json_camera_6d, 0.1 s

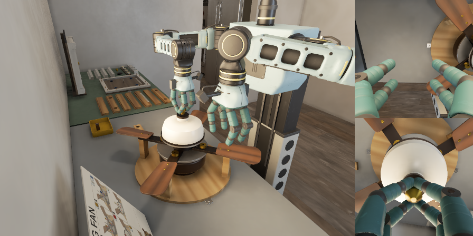R 20 -35 866, 1 89 46, 60 36 -71, 0, tips 19 -6 129, 19 6 130, -19 6 130, -19 -6 130. L 127 36 587, 1 89 45, -42 -41 81, 54, tips 18 35 131, 19 -36 131, -19 -35 131, -19 35 131. Base. Camera 631, -1 -89 -46
{"right": {"position": [0.020, -0.035, 0.866], "rotation": [0.797, -0.281, 0.535, 0.604, 0.362, -0.710], "gripper": 0.000, "thumb": [0.019, -0.006, 0.129], "index": [0.019, 0.006, 0.130], "middle": [-0.019, 0.006, 0.130], "ring": [-0.019, -0.006, 0.130]}, "left": {"position": [0.127, 0.036, 0.587], "rotation": [-0.907, 0.197, -0.372, -0.421, -0.406, 0.811], "gripper": 0.054, "thumb": [0.018, 0.035, 0.131], "index": [0.019, -0.036, 0.131], "middle": [-0.019, -0.035, 0.131], "ring": [-0.019, 0.035, 0.131]}, "base": [0.000, 0.000, 0.000]}

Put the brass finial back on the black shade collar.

{"right": {"position": [0.020, -0.033, 0.867], "rotation": [0.593, -0.372, 0.714, 0.805, 0.268, -0.529], "gripper": 0.012, "thumb": [0.019, -0.014, 0.131], "index": [0.019, 0.015, 0.131], "middle": [-0.019, 0.014, 0.131], "ring": [-0.019, -0.014, 0.131]}, "left": {"position": [0.127, 0.036, 0.587], "rotation": [-0.907, 0.197, -0.372, -0.421, -0.405, 0.811], "gripper": 0.055, "thumb": [0.019, 0.035, 0.130], "index": [0.019, -0.036, 0.131], "middle": [-0.019, -0.036, 0.131], "ring": [-0.019, 0.035, 0.131]}, "base": [0.000, 0.000, 0.000]}
